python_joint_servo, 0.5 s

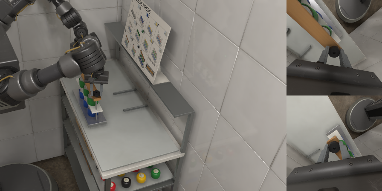R joints 128 31 -118 119 -69 25 110, 461 -230 208, 0 0 -100, -90 44 0, 33. L joints 134 0 -129 103 -42 35 -137, 482 40 207, 0 0 -100, -50 86 0, 33. Torso joints 719. Base. Camera -50 -1458 1219, 43 67 -60, 88 -47 9
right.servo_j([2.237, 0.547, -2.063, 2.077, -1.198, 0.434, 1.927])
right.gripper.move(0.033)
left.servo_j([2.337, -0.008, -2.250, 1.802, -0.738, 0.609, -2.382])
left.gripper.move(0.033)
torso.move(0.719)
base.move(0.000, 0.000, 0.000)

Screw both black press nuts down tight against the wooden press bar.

right.servo_j([2.239, 0.546, -2.061, 2.075, -1.199, 0.437, 1.927])
right.gripper.move(0.044)
left.servo_j([2.339, -0.008, -2.250, 1.802, -0.740, 0.612, -2.384])
left.gripper.move(0.044)
